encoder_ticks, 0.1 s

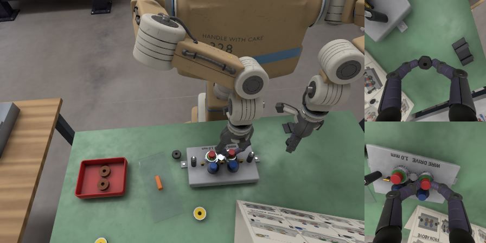R joints 111 -7 -112 87 -67 21 79, 367 -31 69, 0 0 -100, -27 96 0, 15, tips 0 -15 145, 0 16 146. L joints 115 18 -109 114 -70 15 157, 341 153 88, 0 0 -100, -88 48 0, 25, tips 0 21 146, 0 -21 147. Torso joints 483. Base. Camera 702 -147 731, -56 -5 -82, -3 100 -5
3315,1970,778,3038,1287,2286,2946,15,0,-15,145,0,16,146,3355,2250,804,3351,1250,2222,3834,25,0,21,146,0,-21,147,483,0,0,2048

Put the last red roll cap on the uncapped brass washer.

3304,1969,771,3035,1292,2277,2944,0,0,9,132,0,-19,126,3355,2250,804,3349,1250,2222,3832,10,0,5,140,0,2,138,483,0,0,2048
